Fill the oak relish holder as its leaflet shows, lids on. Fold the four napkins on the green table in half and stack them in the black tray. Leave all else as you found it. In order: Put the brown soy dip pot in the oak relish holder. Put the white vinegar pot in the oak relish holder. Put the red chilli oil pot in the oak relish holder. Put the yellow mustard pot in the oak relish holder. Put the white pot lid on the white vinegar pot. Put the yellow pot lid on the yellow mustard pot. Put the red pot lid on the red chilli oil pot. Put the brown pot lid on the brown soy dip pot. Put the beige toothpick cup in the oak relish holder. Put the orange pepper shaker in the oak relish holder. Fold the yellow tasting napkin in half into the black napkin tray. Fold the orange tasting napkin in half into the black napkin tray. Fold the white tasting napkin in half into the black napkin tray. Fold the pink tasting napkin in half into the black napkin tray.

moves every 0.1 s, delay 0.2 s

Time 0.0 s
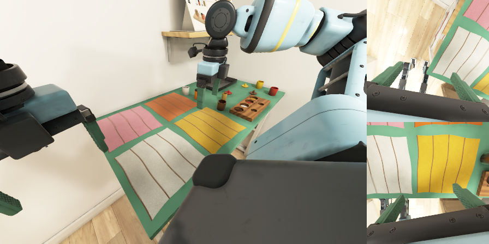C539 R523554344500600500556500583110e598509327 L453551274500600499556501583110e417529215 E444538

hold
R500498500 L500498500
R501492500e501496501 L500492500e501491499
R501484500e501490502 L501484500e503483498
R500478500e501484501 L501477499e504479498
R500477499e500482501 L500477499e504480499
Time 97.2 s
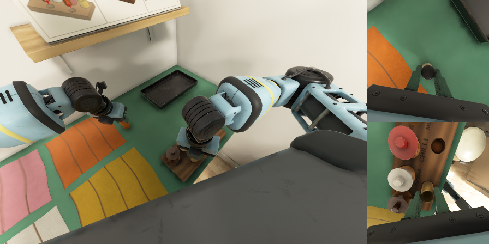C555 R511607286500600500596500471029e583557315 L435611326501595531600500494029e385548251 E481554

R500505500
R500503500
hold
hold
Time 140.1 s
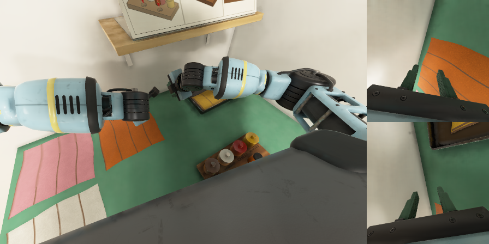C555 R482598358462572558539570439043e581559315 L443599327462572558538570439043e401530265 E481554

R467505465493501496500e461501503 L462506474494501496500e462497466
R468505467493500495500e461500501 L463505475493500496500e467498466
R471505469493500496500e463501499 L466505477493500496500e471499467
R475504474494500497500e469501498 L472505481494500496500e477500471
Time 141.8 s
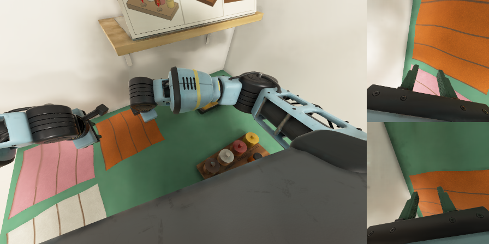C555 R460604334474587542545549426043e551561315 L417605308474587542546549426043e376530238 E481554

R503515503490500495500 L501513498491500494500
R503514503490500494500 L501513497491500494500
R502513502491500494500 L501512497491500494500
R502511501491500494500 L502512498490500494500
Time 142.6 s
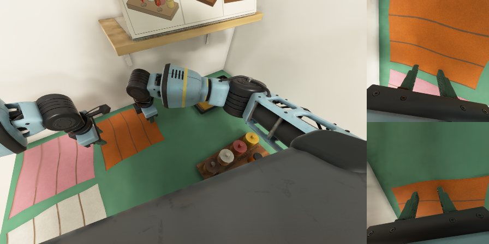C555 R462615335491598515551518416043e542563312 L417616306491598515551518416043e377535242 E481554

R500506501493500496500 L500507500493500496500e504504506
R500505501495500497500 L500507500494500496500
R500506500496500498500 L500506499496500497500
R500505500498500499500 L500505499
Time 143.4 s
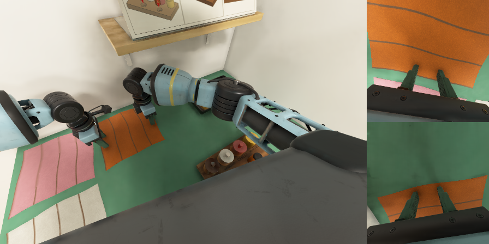C555 R462620336499600500552500415043e535563310 L418622305500600500552500415043e379538245 E481554

R500503500
L500501500499500500500
hold
hold
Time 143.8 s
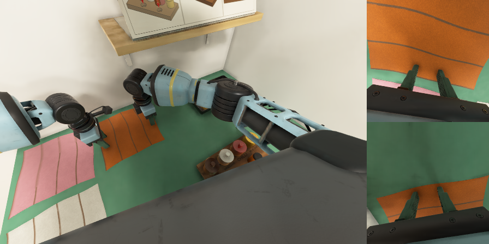C555 R462621336499600500552500415043e535563310 L418622305500600500552500415043e379538245 E481554

R500503500500500500495 L500501500500500500495
R500502500
hold
hold
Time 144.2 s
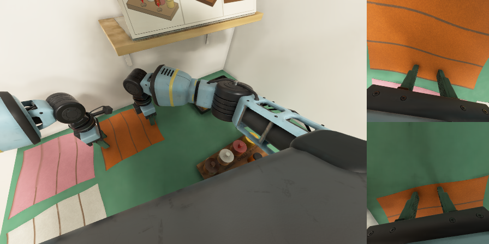C555 R462621336500600500552500415039e535563310 L418622305500600499552500415038e379538245 E481554

R500502500500500500494 L499502501501500500495
hold
hold
R500502501500500500495 L499502501500500500495
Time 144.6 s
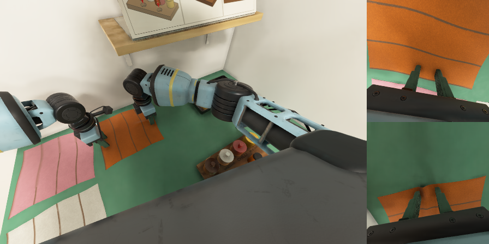C555 R462621336500600500552500415033e535563310 L418622305500600500552500415033e379538245 E481554

hold
hold
R500502500500500500495 L499502501500500500494
hold
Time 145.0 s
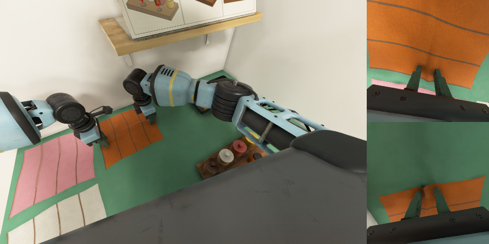C555 R462621336500600500552500415028e535563310 L418622305500600500552500414029e379538245 E481554

hold
R500502500500500500494 L500501501501500500495
hold
hold
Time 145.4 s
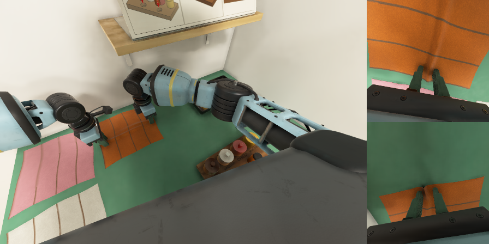C555 R462621335500600500552500415018e535563310 L418622305500600500552500414018e379538245 E481554

R500502500500500500495 L499502501500500500495
hold
hold
R500502500500500500495 L499502500500500500495
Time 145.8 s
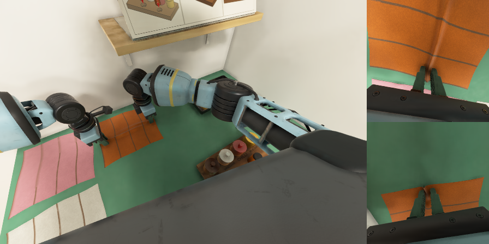C555 R462621335499600500552500415013e535563310 L418622306500600500552500414013e379538245 E481554

hold
R500502501500500500497 L499502500500500501497
hold
R501502500500500499497 L499501500500500500497
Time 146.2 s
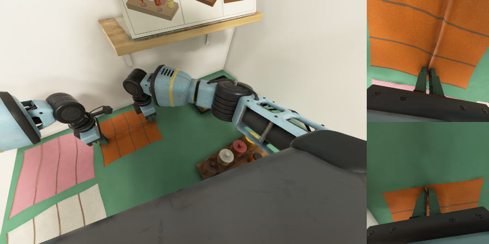C555 R461620335499600500552501415002e535563310 L418622306500600500552500414002e379538245 E481554

hold
hold
R501502500500500500504 L499502500500500500504
hold
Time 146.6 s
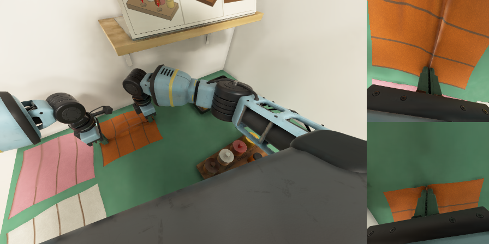C555 R461620335500600500552500415002e535563310 L418622305500600500552500414002e379538245 E481554

hold
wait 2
R500501500501501500500 L500500501501499501500
R500498500502501501500 L500498501503499502500
R500495500504500502500 L500494501504500503500
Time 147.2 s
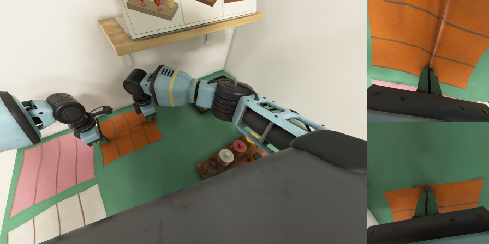C555 R461620335499600500552501415002e535563310 L418622305500600500552500414002e379538245 E481554

R500491500505500504500 L500490500505500504500
R500488499507500505500 L500487500507500505500
R500486499508500506500 L500486500509500506500
R500485499509500507500 L500485500510500507500
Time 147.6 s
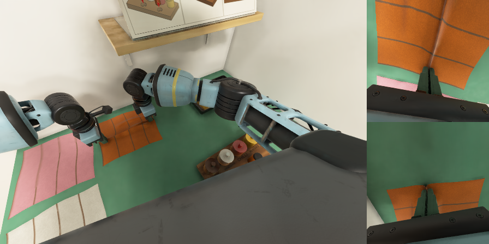C555 R462617335495600507551509415002e540563312 L418619306495600507552509415002e378535243 E481554

R500484500511500508500 L500484500510500507500e498487495
R500485499511500508500e518495506 L499485500511500508500
R500486499511500508500 L499486500511500508500
R500487499511500507500 L499487500511500508500
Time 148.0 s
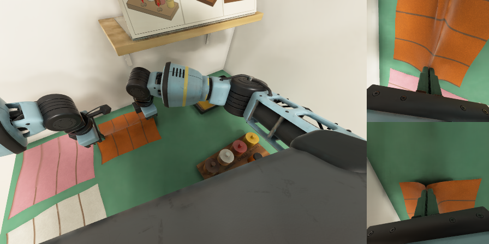C555 R461610335484596523549528418002e548561314 L418612306485596523550527418002e377530241 E481554

R500487499511500507500 L499486501511500508500
R500486500511500508500 L499486500511500508500
R500487500511500508500 L500486500512500508500
R500487500512500508500 L500485500512500508500
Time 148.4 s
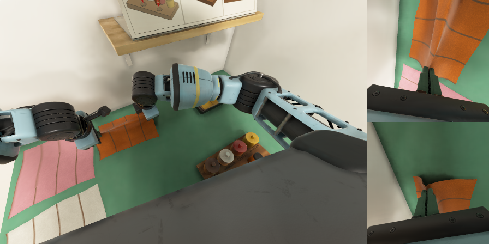C555 R462604335473588539545547424002e554561316 L417606306473588539545547424002e376528239 E481554

R500485500512499508500e510512498 L500484501511500508500
R502482501511499508500e511517496 L502482502511499508500
R503480502511500508500e511516496 L504479502511499509500
R504478503511500508500e511515496 L505477502511499509500
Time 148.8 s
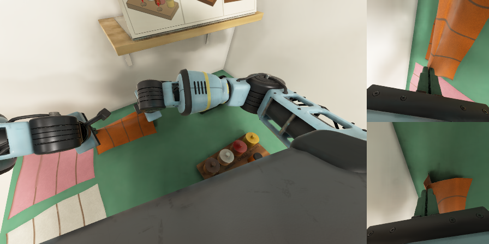C555 R462597335461574554538567436002e559565315 L418598306462574555538567436002e377527240 E481554

R505477504511499508500e512515495 L505477503511499508500
R507478506511499507500e513515495 L507478505510499507500
R510481510510499506500e515515494 L511480507509499507500
R515487516507499505500e520517493 L518486513506498505500
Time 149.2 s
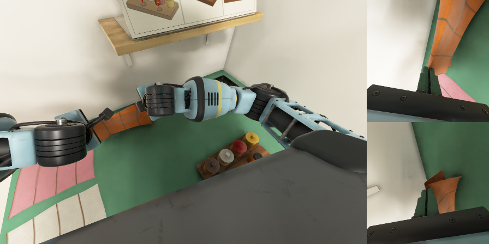C555 R464588336454561564531579447002e564572313 L420589308454561565531579447002e381524244 E481554

R521492522504499503500e526511494 L523492518504498503500
R525497525502498501500 L527497521502498501500
R527497527501497501500 L530497523501498500500e532499528
R528499527500497501500 L530499524500497500500
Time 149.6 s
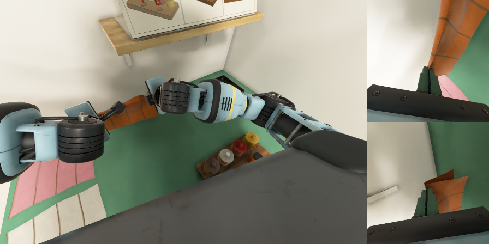C555 R471583344449552568527585455002e575576311 L428583314449552568527585455002e391523255 E481554

R527499527500497501500 L530498524
R526499527501498500500 L530499523500498501500
R527498528501498500500e527489496 L530498523501498501500
R528498528500497501500e527487496 L530498523501498500500
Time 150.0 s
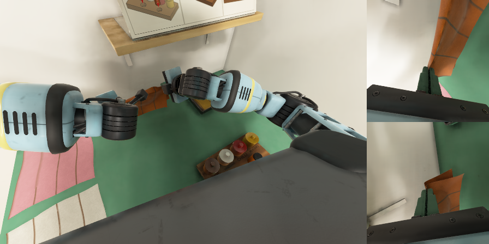C555 R484582356446551566528586456002e589573309 L441583325446552566528585456002e406525266 E481554

R527498527500497501500e524489495 L530498524501498500500
R525499525501498500500e519491495 L528499522501498500500
R523498523501498500500e517491495 L525498520501498500500
R519499519e513492496 L521498516
